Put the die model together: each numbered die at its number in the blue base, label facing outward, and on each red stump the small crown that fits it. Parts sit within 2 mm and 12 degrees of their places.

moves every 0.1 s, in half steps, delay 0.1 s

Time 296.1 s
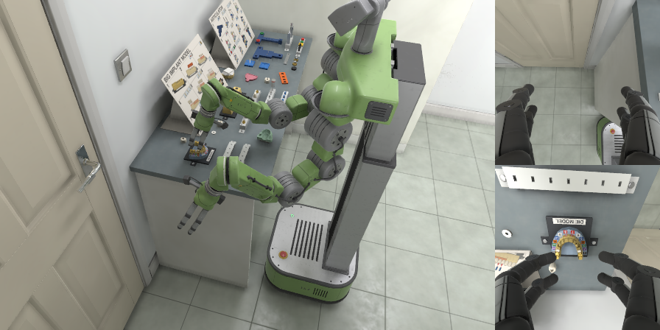C545 R461744527472596505481500402065t519460642i518540642m482541642r482459642e539725548 L466738434456589512526500597126t518574647i518426647m482426647r482574647e542735457

R560468499500506500500
R560468497500504500500t500499500
R556470498502504500500i500501500
R554474497502504500500t500498500
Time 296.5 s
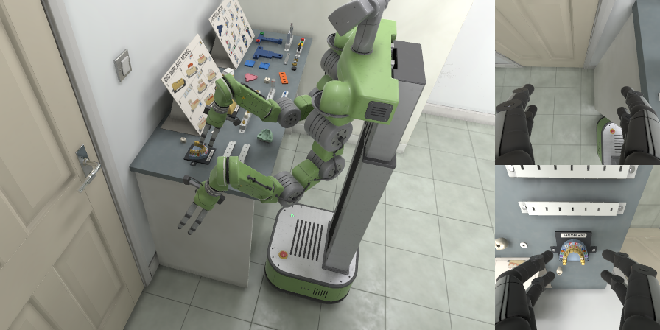C545 R473738526471595506477499403074t519456646i518546647m482546647r482454647e547723548 L466738434456589512526500597126t518574647i518426647m482426647r482574647e542735457

R548476498500504500500
R539480498500504500500
R529484498
R521490498
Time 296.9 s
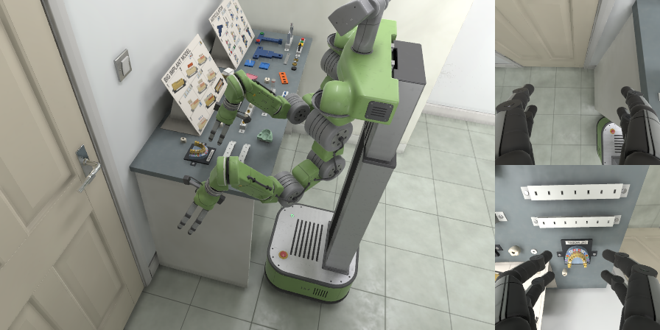C545 R482733526470595508475500403075t519454646i518546647m482546647r482454647e557718549 L466738434456589512526500597126t518574647i518426647m482426647r482574647e542735457

R512494501
Re515482505
hold
Re511486505
R504498501
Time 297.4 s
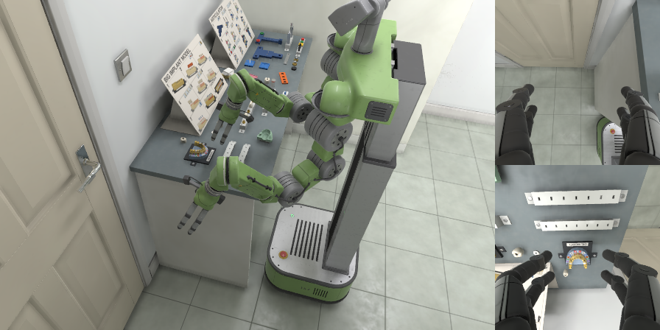C545 R483732526470595508475500403075t519454646i518546647m482546647r482454647e558717550 L466738434456589512526500597126t518574647i518426647m482426647r482574647e542735457

hold
hold
hold
hold
hold
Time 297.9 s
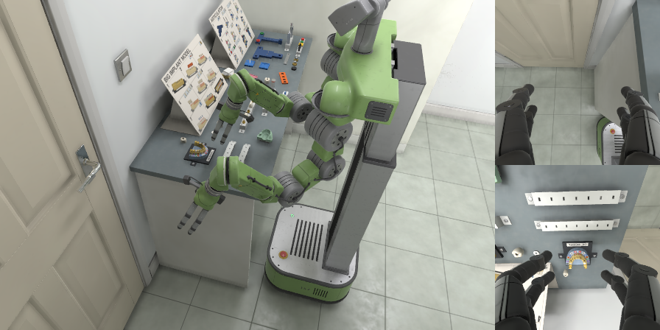C545 R483732525470595508475500403075t519454646i518546647m482546647r482454647e558717550 L466738434456589512526500597126t518574647i518426647m482426647r482574647e542735457

hold
hold
hold
hold
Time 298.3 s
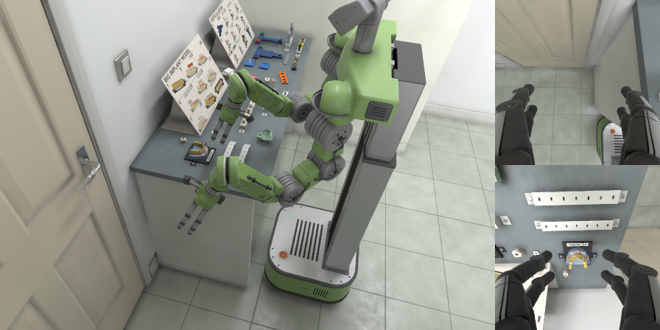C545 R483732525470595508475500403075t519454646i518546647m482546647r482454647e558717550 L466738434456589512526500597126t518574647i518426647m482426647r482574647e542735457

done
